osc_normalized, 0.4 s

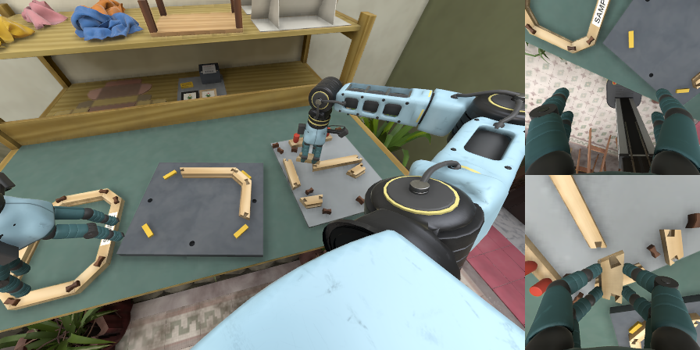R 364 -455 966, 0 0 -100, -65 76 0, 24, tips 19 -20 130, 19 20 131, -19 20 131, -19 -21 130. L 384 146 1107, 0 0 -100, 0 -100 0, 112, tips 19 66 131, 19 -66 131, -19 -66 131, -19 66 131. Base. Head -39 52. Camera 112 -48 1430, 48 -39 -79, -62 -78 0

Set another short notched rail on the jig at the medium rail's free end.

[-0.026, 0.443, 0.003, -0.005, -0.004, 0.328, 0.84, 0.000, 0.000, 0.000, 0.000, 0.000, 0.000, 0.000, 0.000, 0.000, 0.000, 0.000, 0.000, 0.000, 0.000, 0.000, 0.000, 0.000, 0.000, -1.00, 0.000, 0.000, 0.000, 0.000, 0.000, 0.000, 0.000, 0.000, 0.000, 0.000, 0.000, 0.000, 0.000, 0.000, 0.000, 0.000, 0.000]
